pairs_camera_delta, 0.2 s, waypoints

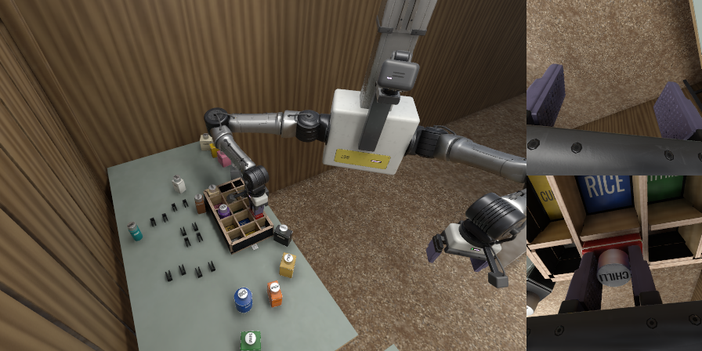R -28 131 1108, -1 71 70, -47 -62 62, 30. L 478 208 687, 0 72 70, -97 -16 16, 94. Camera 961, 0 -72 -70

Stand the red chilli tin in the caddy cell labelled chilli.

R: position x=+0 y=+2 z=+1 rotation rx=-0.5 ry=+0.4 rz=+0.3 grip=+8 | L: position x=+1 y=+0 z=+1 rotation rx=+0.0 ry=+0.0 rz=+0.1
